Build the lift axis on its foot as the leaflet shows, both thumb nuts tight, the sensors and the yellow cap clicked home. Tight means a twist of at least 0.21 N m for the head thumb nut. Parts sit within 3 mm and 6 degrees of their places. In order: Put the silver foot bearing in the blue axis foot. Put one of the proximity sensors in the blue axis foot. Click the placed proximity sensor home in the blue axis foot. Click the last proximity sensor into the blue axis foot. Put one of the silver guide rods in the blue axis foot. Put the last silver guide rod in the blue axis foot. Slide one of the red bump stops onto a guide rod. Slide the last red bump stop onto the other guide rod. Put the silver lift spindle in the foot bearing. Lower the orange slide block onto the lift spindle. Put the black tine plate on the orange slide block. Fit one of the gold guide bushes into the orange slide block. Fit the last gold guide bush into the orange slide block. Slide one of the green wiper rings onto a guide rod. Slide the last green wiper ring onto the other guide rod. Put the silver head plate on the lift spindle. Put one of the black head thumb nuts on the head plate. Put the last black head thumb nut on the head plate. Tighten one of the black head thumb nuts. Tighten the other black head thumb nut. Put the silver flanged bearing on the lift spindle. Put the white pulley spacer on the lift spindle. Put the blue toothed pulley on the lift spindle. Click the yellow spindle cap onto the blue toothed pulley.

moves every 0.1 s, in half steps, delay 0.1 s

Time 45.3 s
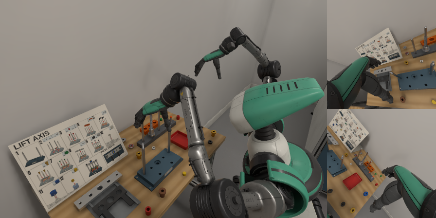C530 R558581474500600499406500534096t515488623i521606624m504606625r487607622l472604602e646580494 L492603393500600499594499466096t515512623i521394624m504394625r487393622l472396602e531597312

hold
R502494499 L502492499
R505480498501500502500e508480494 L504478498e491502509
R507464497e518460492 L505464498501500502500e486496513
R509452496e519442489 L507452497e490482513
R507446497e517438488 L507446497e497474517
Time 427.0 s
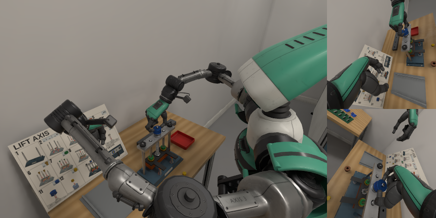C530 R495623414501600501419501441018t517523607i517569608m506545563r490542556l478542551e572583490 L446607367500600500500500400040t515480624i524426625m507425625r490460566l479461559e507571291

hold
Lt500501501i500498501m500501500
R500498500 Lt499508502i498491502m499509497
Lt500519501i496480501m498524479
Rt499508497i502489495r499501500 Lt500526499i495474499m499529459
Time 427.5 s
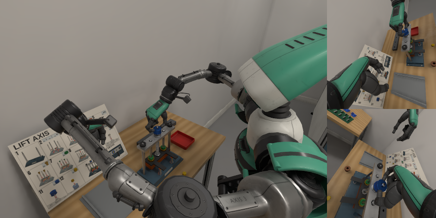C530 R495623414501600501419501441018t517523607i517569608m506545563r490542556l478542551e572583490 L446607367499600500500500400043t515483625i523422626m506428624r490460566l479461559e507571291

Lt500523497i494479497m501520459
Lt500514497i495489497m501506476
Lm501502491
Lm500500495
hold
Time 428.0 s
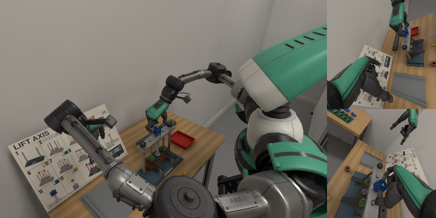C530 R495623414500600501419501441018t516523607i517569608m506545563r489543556l478542551e572583490 L446607367500600500500500400071t515511623i516395624m506457578r490460566l479461559e507571291

hold
hold
hold
R500498500t500504499i501494498 L518492501500494500500t500489502i500511502
R500494500t501500500i500499500 L542486504502484498500t500484501i500517499
R500482498t500499500i500501500 L574480513504474497500t500485498i500516496
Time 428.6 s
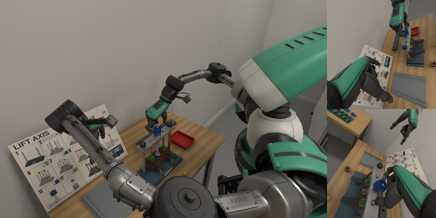C530 R495623414501600501419501441018t516523607i517569608m506545563r489543556l478542551e572583490 L447606367500600500501500400068t515510623i515397624m506457575r490460566l479461559e507571290

R500470498t500498500i500502500e497482496 L602484522503464495500t500489492i500512488
R500468502t499498500i500502500 L618498533503458495500t501489485i501511484e546476441
R500474510t499496500i499506500m500499503r500499502l500499501 L620520541505456493500t501490485i501510488e541476456
R492490534t499494500i499508499m500499506r500500504l500500503 L615542548505456493500t501490490i501510495
R483506560502502500500i499506499r500499504l500499504 L609562551505454493500t500495496i500503499
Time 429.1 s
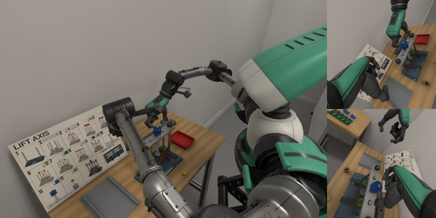C530 R495617415500600501419501441023t516520607i517573609m506544563r490543557l478542552e572580489 L474605374502600504534503406032t516486611i516423608m506457575r490460566l479461559e518566275

R477520586500504500500m500500506r501497504 L601576552505454493500t500497499i501504500
R476528600500508500500m500500506r501498504l501498504 L593586550505454493500t500496500i500502500
R479538606500510500500r500499505 L584596547505454493500
R482542601500508500500l501499503e535514512 L579600544505454493500
R486538586500508500500m500500501 L575606541505454493500t500498499i501504499m500500499r500500499
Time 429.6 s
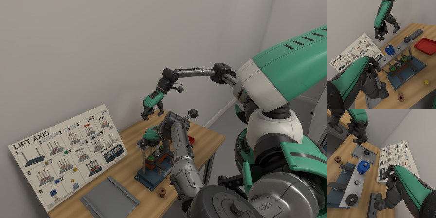C530 R489623437500600501416501446030t516515607i516579608m506543573r490540564l478539557e580585493 L500626386505600508570502428021t516479607i517429608m506457575r490460566l479461559e516561281

R489530569500506502500l500500501 L571606540507454495500i500500499r500500501
R493522550500504502500 L568608538507454495500t500498499i500503499r500500499
R494512532500504500500 L565608535507458495500t501500500i500498500r500500501e458568634
R497504517 L561604531506468497500e472574623
L554596527502478498500
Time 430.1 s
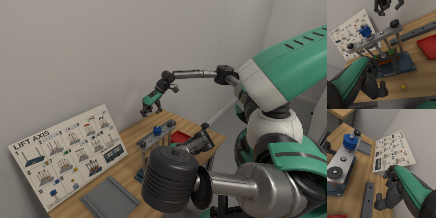C530 R486630454500600500413500450030t516515607i516579608m506543574r490540566l478539559e585588495 L519655396506599515593500462017t517476606i517431607m506457574r490460566l479461559e502571312

L542576519e493588562
R500498498 L529556513502496500500e496586521
L515542505e500574500
L504532501e502546498
L500518500e502520500
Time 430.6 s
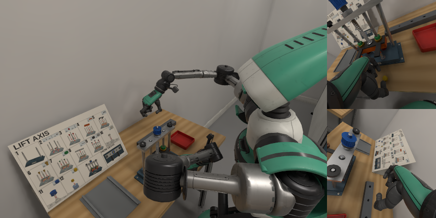C530 R486630454500600500413500450030t516515607i516579608m506543574r490540566l478539559e585588495 L529674401505598517596500472019t517477606i517430607m506457574r490460566l479461559e501593327

hold
hold
hold
hold
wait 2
L496510499498500500500
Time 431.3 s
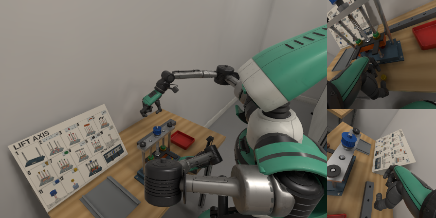C530 R486630454500600500413500450030t516515607i516579608m506543574r490540566l478539559e585588495 L529677401505598517596500471019t517477606i517430607m506457574r490460566l479461559e501595326

L494522499
L496528499
L500526498e501528496
L500516500e501522494
hold
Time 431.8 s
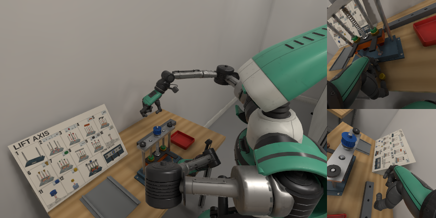C530 R486630454500600500413500450030t516515607i516579608m506543574r490540566l478539559e585588495 L528682401505599516596500471019t517477606i517429607m506457574r490460566l479461559e501599326

hold
hold
Lt500498500i500502500
Lt500495500i500504500
hold
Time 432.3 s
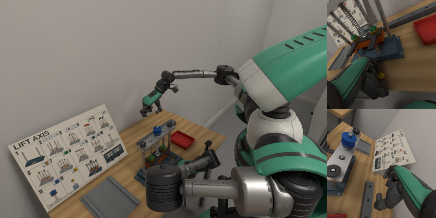C530 R486630454500600500413500450030t516515607i516579608m506543574r490540566l478539559e585588495 L528683401505599516596500471017t517476606i517431607m506457574r490460566l479461559e501600326

Li500504500
Lt500498500i500504500
Li500504500
Lt500498500i500504500m500499501
Lt500497500i500505500
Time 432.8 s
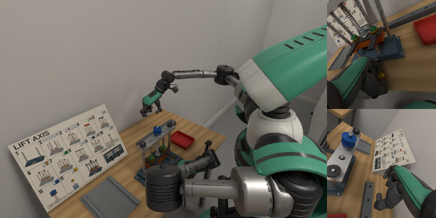C530 R486630454500600500413500450030t516515607i516579608m506543574r490540566l478539559e585588495 L528683401505599516596500471009t517471606i518436607m506457574r490460566l479461559e501600326

Lt500497500
Lt500497500i500502500
Lt500499499i500502499m500500499r500500499
Lt501497497i501505497m500500497r500500497l500499498
Lt501494497i501507496l501500497
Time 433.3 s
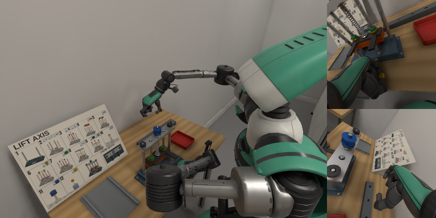C530 R486630454500600500413500450030t516515607i516579608m506543574r490540566l478539559e585588495 L529683401505599516596500471006t517469606i518439608m506456574r490460566l479461559e501600326

Lm500500497r500500497l501500497
Lt500493498i501508497m500500497r500500497l501499498
Lm500500497r500500497l501500498
Lm500500497r500500497l500500498
L500496500m500500497r500500497l500500498
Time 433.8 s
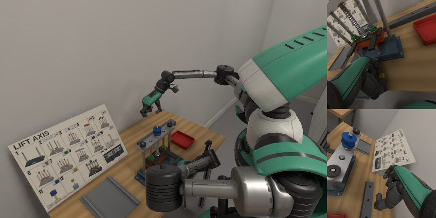C530 R486630454500600500413500450030t516515607i516579608m506543574r490540566l478539559e585588495 L529683401505599516596500471005t517468606i518440608m506456569r490460561l479460555e501600326

L500480500
L500458500t501493496m500500497r500499497l500499498
L500436500e496464491
L501416504e496452489
L498392513m500499498r499499499l500499499e496442489
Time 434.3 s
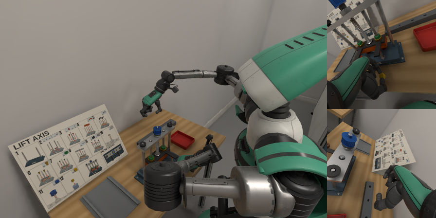C530 R486630454500600500413500450030t516515607i516579608m506543574r490540566l478539559e585588495 L528672401505599516596500472005t518468606i518440608m506456565r490459557l479459552e500596324

L497374519500504500500e500434490
L493366526500512500500e503430481
L486364533500522500500r500499499e508432476
L474366537500532498500e510442466
L460370538500534498500e509454462
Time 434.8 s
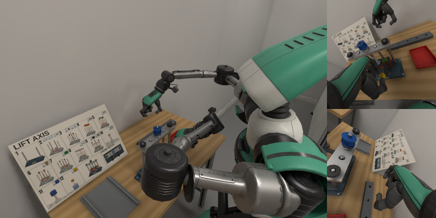C530 R486630455500600500413500450030t516515607i516579608m506543574r490540566l478539559e585588495 L526638408506599516592500461005t518467606i518440608m506455563r490458556l478458551e501579320

L438382536500524500500e508462468
L418400530500512500500
L403428516
L400458500
L415482492
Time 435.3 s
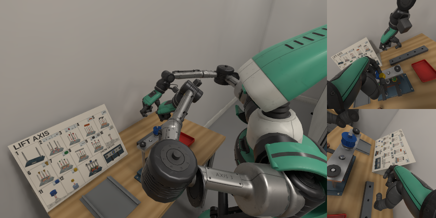C530 R486630455500600500413500450030t516515607i516579608m506543574r490540566l478539559e585588495 L506613415509599514585499447005t518467606i518440608m506455563r490458556l478458551e503570313

L439496491e501504482
L469512496
L492522500
L502520500
hold
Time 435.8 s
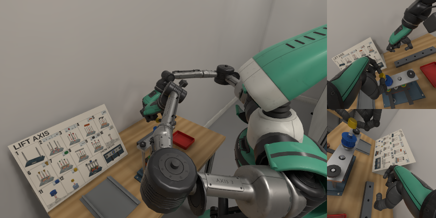C530 R486630454500600500413500450030t516515607i516579608m506543574r490540566l478539559e585587495 L495614414509599514585499447005t518467606i518440608m506455563r490458556l478458551e502573309

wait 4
L500500500
hold
hold
L500508498
L497516496500500502500
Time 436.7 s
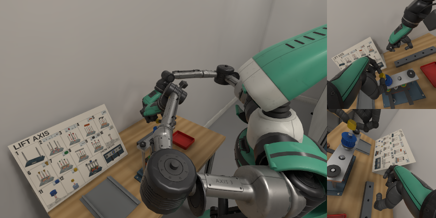C530 R486630454500600500413500450030t516515607i516579608m506543574r490540566l478539559e585587495 L495615414509599514585500448005t518467606i518440608m506455563r490458556l478458551e502573309

L497522496
L500522498
L500518500
L500510500
hold
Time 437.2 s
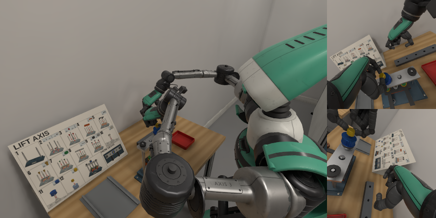C530 R486630454500600500413500450030t516515607i516579608m506543574r490540566l478539559e585587495 L494620414508599514585500448005t518467606i518440608m506455563r490458556l478458551e502575308

hold
L500500500
Lt500494497i502508495r500499500
Lt500492496i502510494
L500504500t500488494i503513492
L502508500i503514492
L502510500t501487494i502515492
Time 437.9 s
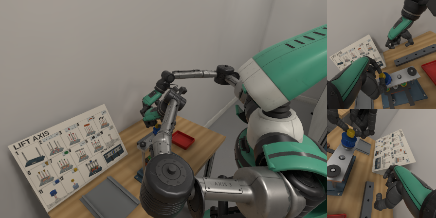C530 R486630454500600500413500450030t516515607i516579608m506543574r490540566l478539559e585587495 L494621414508599514585500448005t517467606i519440608m506455563r490457556l478458551e502576308

L500512500
L500512500
L502516500t504487493
L500520500
L500524500
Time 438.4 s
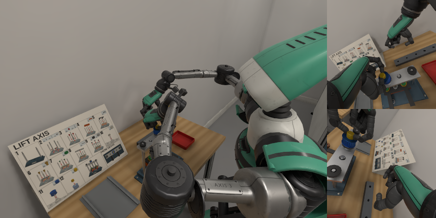C530 R486630454500600500413500450030t516515607i516579608m506543574r490540566l478539559e585587495 L495622414508599515585501448004t515467606i527441608m506455563r490457556l478458551e502577308

L500528500t505487494i495514491
L500530500t503487494i494513493
L498498500500500500500
hold
L496496501500500500500
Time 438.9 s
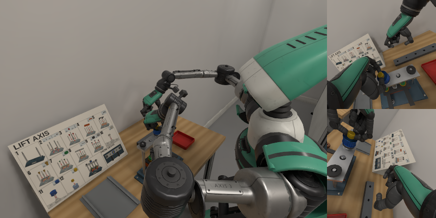C530 R486630455500600500413500450030t516515607i516579608m506543574r490540566l478539559e586587495 L495623414508599515585501447004t516466606i518440608m506455563r490457556l478458551e501578308

hold
hold
R500500500
L500496498500498500500t501491496i501509495
Lt500498499i500502499
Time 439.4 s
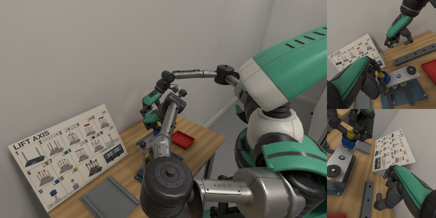C530 R486630455500600500413500450030t516515607i516579608m506543574r490540566l478539559e585587495 L495623414508599515585501447004t517467606i518440608m506455563r490457556l478458551e501578308

L500488498t500501500i500499500
L500474498500500500500t500502500i500499500
L497464496t500502499i500499499
L490468492t500503500i500497500m500500501
L476476480t500508501i499491499m500501505r500500503l500501504
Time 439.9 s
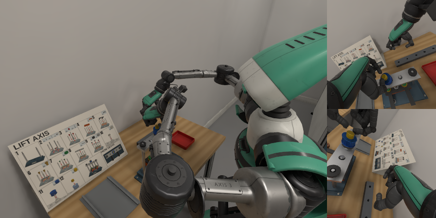C530 R486630454500600500413500450030t516515607i516579608m506543574r490540566l478539559e585587495 L494618413508599515585501448008t516469606i518438608m506455563r490457556l478458551e502576308

L450478461t500506501m500500506r500502506l500501503
L424478441t500504500m500500506r500501504l501502506e510502447
L407478428i500499500m500500506r500503504e515502438
L400474423498500500500m500501505r500502504l501501504
L398474423491498504500l500500502
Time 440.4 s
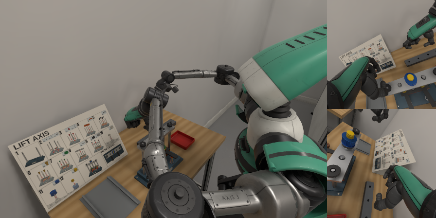C530 R486630454500600500413500450030t516515607i516579608m506543574r490540566l478539559e585587495 L476612400508599514585501448018t516476607i517430608m506456572r490460563l479461558e504576297

L404478431485498507500
L416482442483496509500m500500501r500499501
L433486456483496509500r500499501
L455490468487498508500
L474494480493498505500
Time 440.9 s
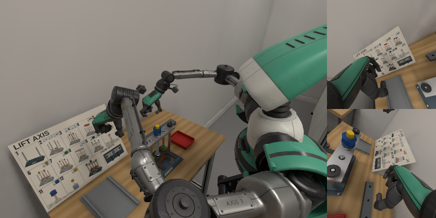C530 R486630454500600500413500450030t516515607i516579608m506543574r490540566l478539559e585587495 L453607384502600502586499449018t516476607i517430608m506457574r490460566l479461559e505575293

L488496490
Le502490500
hold
hold
hold
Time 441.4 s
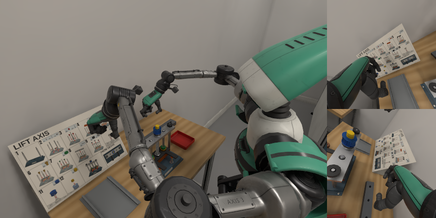C530 R486631454500600500413500450030t516515607i516579608m506543574r490540566l478539559e585588495 L451606382500600500587499450018t516476607i517430608m506457574r490460566l479461559e506574293

hold
hold
hold
hold
hold
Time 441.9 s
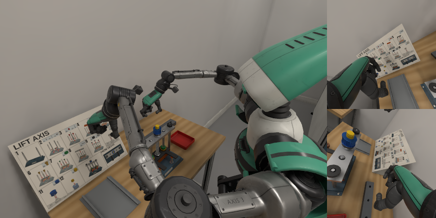C530 R486630454500600500413500450030t516515607i516579608m506543574r490540566l478539559e585587495 L451606382500600500587500450018t516476607i517430608m506457574r490460566l479461559e506574293

hold
hold
hold
hold
hold
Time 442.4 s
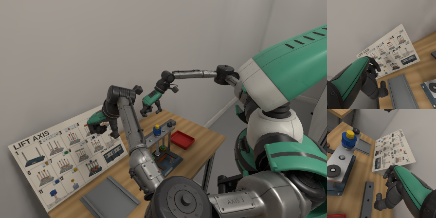C530 R486630454500600500413500450030t516515607i516579608m506543574r490540566l478539559e585587495 L451606382500600500587500450018t516476607i517430608m506457574r490460566l479461559e506574293

done
